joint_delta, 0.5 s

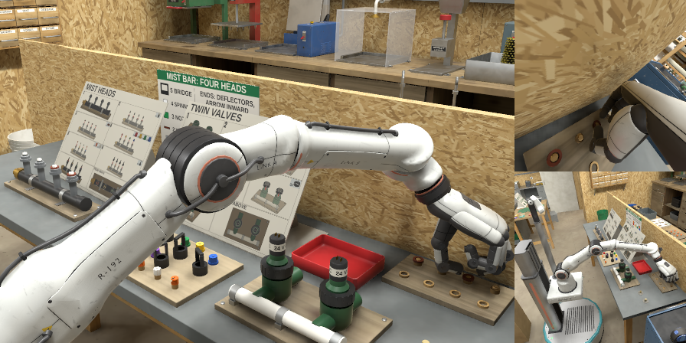R joints 5 50 52 -51 61 44, 876 -160 28, 3 -4 -100, 64 -76 5, 9, tips 25 45 155, 25 89 157, 9 62 105, -14 57 93, -31 55 84. Torso joints 352. Base. Camera -15 -604 581, 59 73 -35, 77 -63 0

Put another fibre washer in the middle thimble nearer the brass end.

R500503510498486516499t500500500i500499500m500500501r500500500l500500499 B500500500
